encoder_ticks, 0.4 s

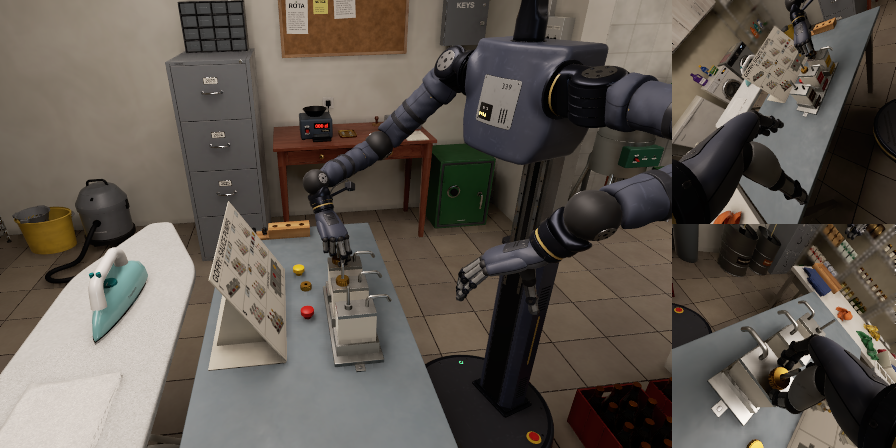R joints 32 29 -42 78 -104 73 110, 497 -134 149, 0 0 -100, -4 100 0, 39, tips 15 20 124, 24 74 125, 6 73 125, -10 40 65, -21 39 59. L joints 74 91 -91 109 114 -46 -51, 419 381 327, 0 0 -100, -57 82 0, 96, tips 15 12 123, 21 -106 124, 4 -106 125, -13 -107 122, -28 -104 102. Torso joints 935. Base. Camera 934 838 807, -36 -81 -46, -91 41 -2
2411,2377,1568,2936,861,2877,3299,39,15,20,124,24,74,125,6,73,125,-10,40,65,-21,39,59,2888,3080,1014,3292,3340,1522,1469,96,15,12,123,21,-106,124,4,-106,125,-13,-107,122,-28,-104,102,935,0,0,2048

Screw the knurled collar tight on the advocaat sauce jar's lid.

2410,2377,1569,2937,860,2877,3300,28,15,25,124,24,69,125,6,68,125,-10,40,65,-21,40,59,2888,3081,1014,3293,3340,1522,1470,96,15,12,123,21,-106,124,4,-106,125,-13,-107,122,-28,-104,102,935,0,0,2048
